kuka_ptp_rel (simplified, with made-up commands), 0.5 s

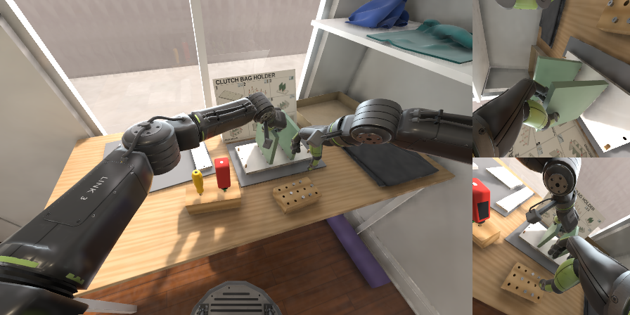R joints 107 63 -105 124 69 -59 49, 457 -201 224, -1 0 -100, 94 34 0, 56, tips 15 11 125, 23 82 125, 6 82 125, -10 40 66, -21 39 59. L joints 84 -6 -91 48 66 -43 -25, 660 -130 168, 55 20 -81, -24 97 8, 11, tips 14 -31 124, 24 -58 125, 6 -57 124, -10 -43 56, -22 -42 51. Torso joints 441. Base. Head 0 47. Camera 104 -3 609, 68 0 -74, 0 -100 0

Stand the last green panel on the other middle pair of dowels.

R: GRIP(56.5)
L: PTP_REL {A1 0.05, A2 0.14, A3 0.05, A4 0.18, A5 0.00, A6 -0.07, A7 0.01}
L: GRIP(0.0)
L: SET_index({index_x -0.3, index_y 0.7, index_z -1.3})
L: SET_middle({middle_x 0.2, middle_y -1.2, middle_z 0.5})
